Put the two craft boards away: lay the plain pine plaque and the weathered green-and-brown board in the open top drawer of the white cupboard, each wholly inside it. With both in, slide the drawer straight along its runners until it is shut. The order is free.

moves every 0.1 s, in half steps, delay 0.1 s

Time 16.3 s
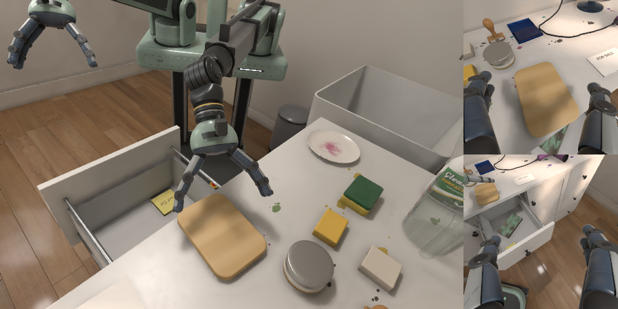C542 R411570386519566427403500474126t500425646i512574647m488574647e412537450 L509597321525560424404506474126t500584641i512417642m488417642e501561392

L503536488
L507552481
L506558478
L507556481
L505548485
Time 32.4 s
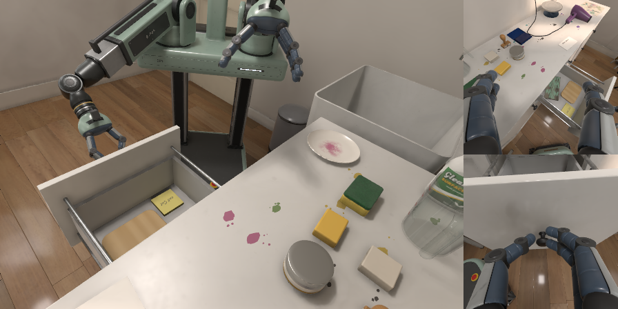C542 R430641387560557444431500427016t500483646i512516647m488516647e406597442 L524554375493563422400500509126t500577644i512424646m488424646e531527445

L515490505498496499500
L504498502500498500500
hold
L500498500
R503498499
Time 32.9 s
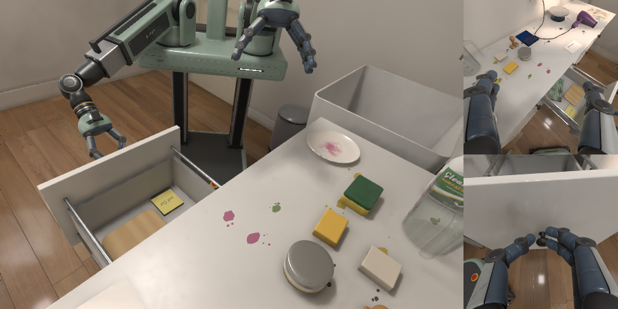C542 R430641387559558444431500427016t500483646i512516647m488516647e406597442 L529552377496561421400500505126t500577644i512424646m488424646e533525447

R515498487
R527498475
R536498466
R539498463
R547498458
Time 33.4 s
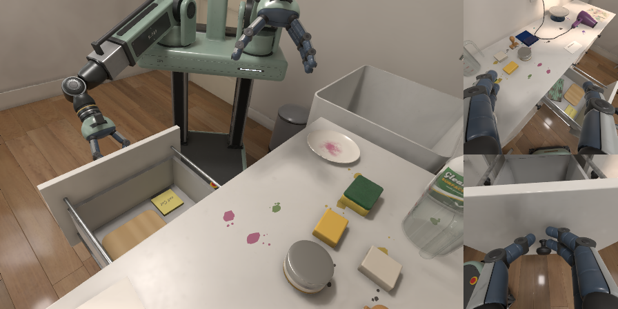C542 R435641383559558444431500427016t500483646i512515646m488516647e409597439 L529551376496561421400500505126t500577644i512424646m488424646e533525447

R560498449
R570498436
R577498430i500501501
R582498426i500502501
R583498427
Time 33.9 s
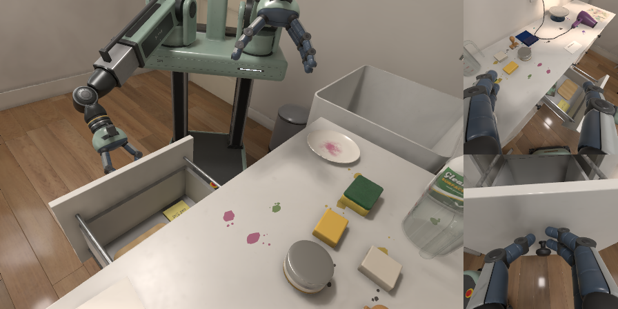C542 R448641371559558444431500427016t500483646i512515646m488516647e418598428 L529551377496561421400500505126t500577644i512424646m488424646e533525447

R582498426
R582498426
R582498426i500502501
R582498426
R581498428i500502502
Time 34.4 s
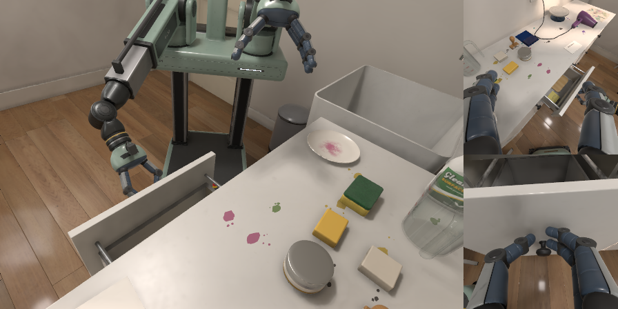C542 R466641354559558444431500427016t500483646i512516646m488516647e432598413 L529551376496561421400500505126t500577644i512424646m488424646e533525447

R581498428
R576498432
R570498436i500502501
R556498447i500502501
R544498459
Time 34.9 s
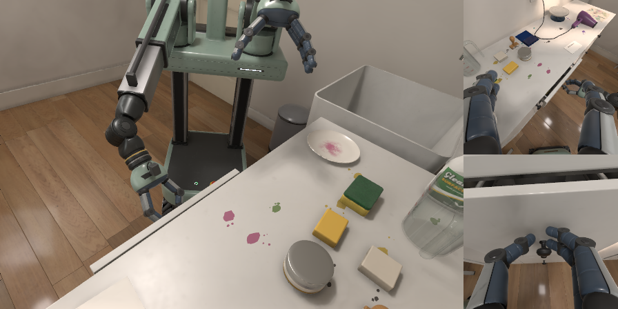C542 R482641339559558444431500427016t500483646i512516647m488516647e446599398 L529551376496561421400500505126t500577644i512424646m488424646e533525447

R535498468
R529498472
R525498476i500502500
R519498483
R511500492
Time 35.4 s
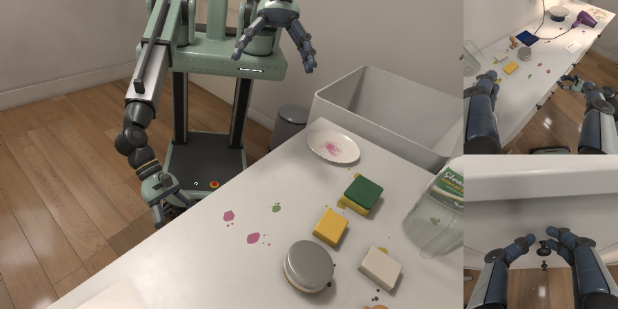C542 R489641332559558444431500427016t500483646i512516647m488516647e453599391 L529551376496561421400500505126t500577644i512424646m488424646e533525447

hold
R509498495
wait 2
R493494510t500488500i500516502m500512500
R477488525t500476500i500529501m500524500
R456484541t500466500i500544499m500531501 L500500500
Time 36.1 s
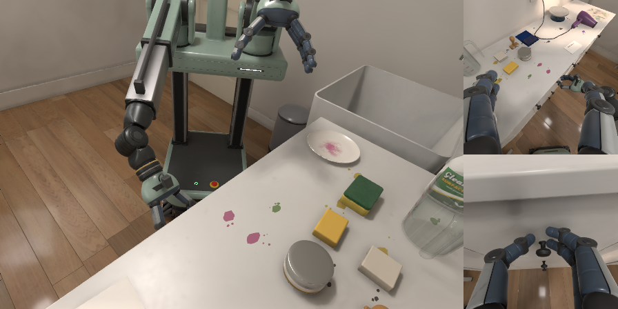C542 R489641332559558444431500428020t500481646i512518646m488518647e453599391 L529551376496561421400500505126t500577644i512424646m488424646e533525447

R441482554t500461499i500539498m500538499
R437482559t500462499i500531500m500535500
R438482557t500476499i500516500 L500498500
R448486549i500509500m500514499
R461488537t500497500m500506499
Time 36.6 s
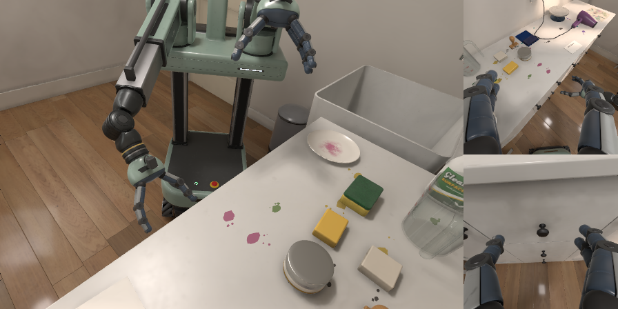C542 R479638342559558444431500427118t500431646i512568647m488564648e443596402 L529552376496561421400500505126t500577644i512424646m488424646e533525447

R476492522t500499500
hold
hold
hold
R500500500
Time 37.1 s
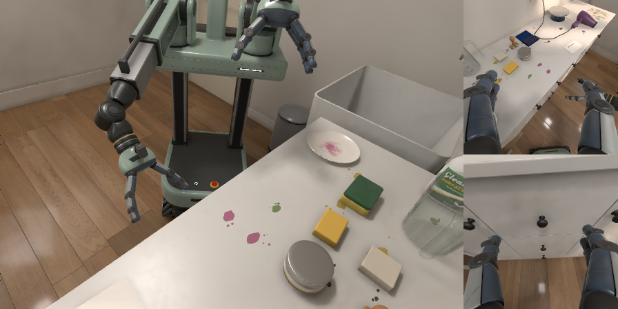C542 R472636348559557444431500427126t500425646i512574647m488574647e439594406 L529551376496561421400500505126t500577644i512424646m488424646e533525447

hold
hold
hold
hold
hold
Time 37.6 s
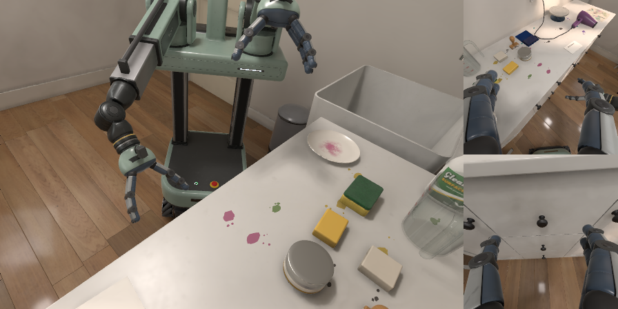C542 R472636348559558444431500427126t500425646i512574647m488574647e439595406 L529551376496561421400500505126t500577644i512424646m488424646e533525447

hold
hold
hold
hold
hold
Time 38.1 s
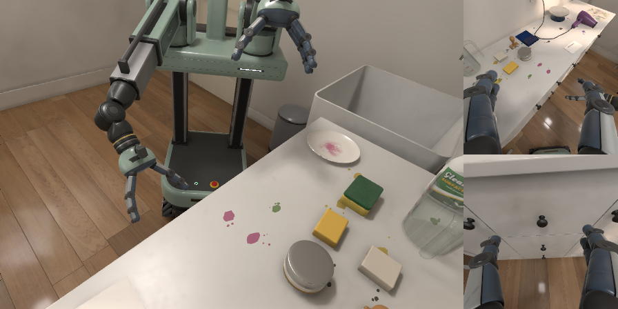C542 R472636348559558444431500427126t500425646i512574647m488574647e439595406 L529551376496561421400500505126t500577644i512424646m488424646e533525447

done
